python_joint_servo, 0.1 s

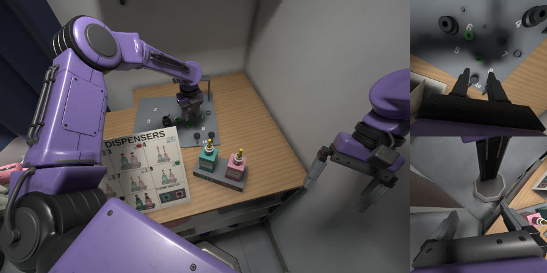R joints 162 -4 14 109 35 -96 42, 362 -146 312, -48 0 -88, 0 100 0, 94. L joints 121 29 17 79 -25 -58 -95, 572 341 106, 0 1 -100, 83 -56 -1, 41. Torso joints 773. Base. Head 28 54. Camera 115 34 699, 52 27 -81, 46 -89 0
right.servo_j([2.829, -0.065, 0.247, 1.901, 0.619, -1.684, 0.724])
right.gripper.move(0.094)
left.servo_j([2.110, 0.500, 0.295, 1.385, -0.441, -1.007, -1.665])
left.gripper.move(0.041)
torso.move(0.773)
base.move(0.000, 0.000, 0.000)
head.move(0.482, 0.942)

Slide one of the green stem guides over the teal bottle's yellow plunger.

right.servo_j([2.830, -0.064, 0.246, 1.903, 0.618, -1.684, 0.723])
left.servo_j([1.984, 0.502, 0.307, 1.278, -0.426, -0.962, -1.677])
